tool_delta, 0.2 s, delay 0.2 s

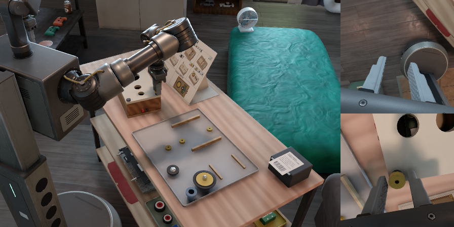R -56 972 1343, 0 100 0, -39 0 92, 33. L -693 840 1573, 0 100 0, 87 0 -50, 36. Base. Camera 1892, 0 64 77, 100 -1 0

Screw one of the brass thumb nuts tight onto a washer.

R500500501500500500492 L500500500 B500500500
